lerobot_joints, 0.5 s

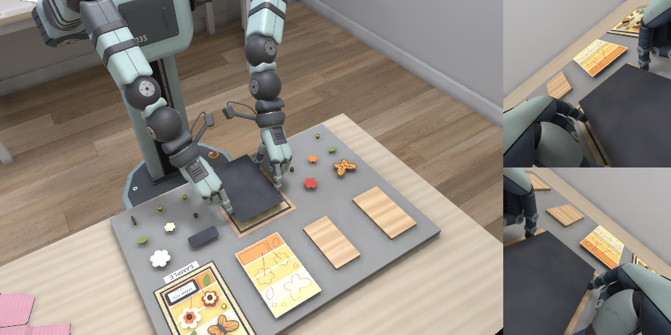R joints 128 -10 4 86 -8 -2 20, 628 -65 845, -1 25 -97, 100 0 -1, 47, tips 12 -1 105, 12 82 106, 5 37 61, -8 34 54. L joints 117 12 42 84 28 2 -8, 628 53 844, -1 -26 -97, -100 0 1, 48, tips 15 2 105, 13 -81 105, 5 -36 63, -9 -34 55. Torso joints 629. Base. Camera 1149 -252 1516, -61 31 -73, 50 86 -5
{"right_j1.pos": 127.9, "right_j2.pos": -10.3, "right_j3.pos": 3.6, "right_j4.pos": 85.9, "right_j5.pos": -7.7, "right_j6.pos": -2.1, "right_j7.pos": 19.5, "right_grip.pos": 59, "right_thumb_x.pos": 12.0, "right_thumb_y.pos": -0.9, "right_thumb_z.pos": 104.8, "right_index_x.pos": 12.0, "right_index_y.pos": 81.7, "right_index_z.pos": 105.6, "right_middle_x.pos": 5.3, "right_middle_y.pos": 36.6, "right_middle_z.pos": 60.9, "right_ring_x.pos": -8.2, "right_ring_y.pos": 33.9, "right_ring_z.pos": 54.0, "left_j1.pos": 117.3, "left_j2.pos": 12.3, "left_j3.pos": 42.0, "left_j4.pos": 83.6, "left_j5.pos": 27.7, "left_j6.pos": 1.6, "left_j7.pos": -8.4, "left_grip.pos": 59, "left_thumb_x.pos": 14.7, "left_thumb_y.pos": 1.8, "left_thumb_z.pos": 104.6, "left_index_x.pos": 12.5, "left_index_y.pos": -81.0, "left_index_z.pos": 105.2, "left_middle_x.pos": 5.1, "left_middle_y.pos": -36.5, "left_middle_z.pos": 62.6, "left_ring_x.pos": -8.7, "left_ring_y.pos": -33.7, "left_ring_z.pos": 55.0, "t1.pos": 628.6, "forward.pos": 0.0, "left.pos": 0.0, "turn_left.pos": 0.0}

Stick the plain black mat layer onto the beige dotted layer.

{"right_j1.pos": 126.5, "right_j2.pos": -10.7, "right_j3.pos": 3.8, "right_j4.pos": 85.6, "right_j5.pos": -7.3, "right_j6.pos": -1.1, "right_j7.pos": 19.6, "right_grip.pos": 59, "right_thumb_x.pos": 13.4, "right_thumb_y.pos": -1.4, "right_thumb_z.pos": 104.9, "right_index_x.pos": 12.4, "right_index_y.pos": 81.7, "right_index_z.pos": 105.7, "right_middle_x.pos": 5.3, "right_middle_y.pos": 36.6, "right_middle_z.pos": 61.5, "right_ring_x.pos": -8.2, "right_ring_y.pos": 33.8, "right_ring_z.pos": 54.6, "left_j1.pos": 116.3, "left_j2.pos": 12.6, "left_j3.pos": 41.4, "left_j4.pos": 83.9, "left_j5.pos": 26.8, "left_j6.pos": 2.7, "left_j7.pos": -8.8, "left_grip.pos": 60, "left_thumb_x.pos": 17.6, "left_thumb_y.pos": 1.4, "left_thumb_z.pos": 104.0, "left_index_x.pos": 13.1, "left_index_y.pos": -80.9, "left_index_z.pos": 105.4, "left_middle_x.pos": 5.1, "left_middle_y.pos": -36.5, "left_middle_z.pos": 62.7, "left_ring_x.pos": -8.7, "left_ring_y.pos": -33.7, "left_ring_z.pos": 54.7, "t1.pos": 628.6, "forward.pos": 0.0, "left.pos": 0.0, "turn_left.pos": 0.0}
